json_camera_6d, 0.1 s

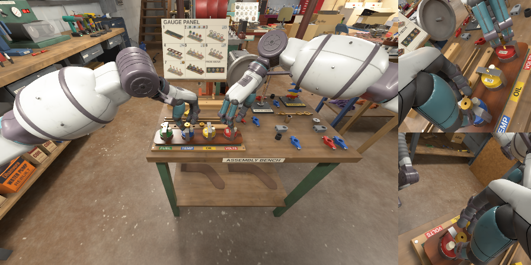R 130 -46 541, -6 75 66, -85 31 -43, 27, tips 21 35 153, 34 82 154, 9 81 154. L -46 -37 545, 3 70 71, -62 57 -54, 26, tips 21 -35 153, 33 -81 155, 9 -81 154. Base. Head 0 43. Camera 448, 0 -73 -68
{"right": {"position": [0.130, -0.046, 0.541], "rotation": [0.524, 0.586, -0.618, -0.850, 0.311, -0.426], "gripper": 0.027, "thumb": [0.021, 0.035, 0.153], "index": [0.034, 0.082, 0.154], "middle": [0.009, 0.081, 0.154]}, "left": {"position": [-0.046, -0.037, 0.545], "rotation": [0.788, 0.423, -0.448, -0.616, 0.572, -0.542], "gripper": 0.026, "thumb": [0.021, -0.035, 0.153], "index": [0.033, -0.081, 0.155], "middle": [0.009, -0.081, 0.154]}, "base": [0.000, 0.000, 0.000], "head": [0.001, 0.750]}

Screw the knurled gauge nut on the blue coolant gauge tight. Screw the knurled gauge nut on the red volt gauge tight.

{"right": {"position": [0.129, -0.039, 0.549], "rotation": [0.774, 0.443, -0.452, -0.631, 0.496, -0.596], "gripper": 0.027, "thumb": [0.021, 0.035, 0.153], "index": [0.034, 0.082, 0.154], "middle": [0.009, 0.081, 0.154]}, "left": {"position": [-0.047, -0.035, 0.547], "rotation": [0.787, 0.410, -0.460, -0.616, 0.562, -0.553], "gripper": 0.027, "thumb": [0.021, -0.034, 0.153], "index": [0.033, -0.081, 0.155], "middle": [0.009, -0.081, 0.154]}, "base": [0.000, 0.000, 0.000], "head": [0.002, 0.751]}
